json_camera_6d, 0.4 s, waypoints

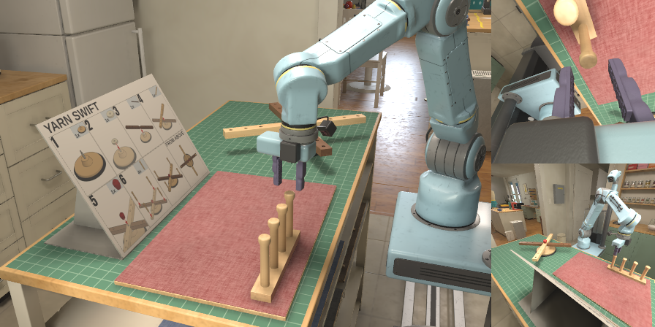R 97 36 919, 2 91 40, -85 -20 48, 35. Base. Camera 551, -2 -92 -40
{"arm": {"position": [0.097, 0.036, 0.919], "rotation": [-0.518, 0.354, -0.778, -0.855, -0.196, 0.480], "gripper": 0.035}, "base": [0.000, 0.000, 0.000]}

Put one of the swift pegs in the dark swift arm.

{"arm": {"position": [0.094, 0.092, 0.951], "rotation": [-0.520, 0.349, -0.780, -0.854, -0.190, 0.484], "gripper": 0.035}, "base": [0.000, 0.000, 0.000]}
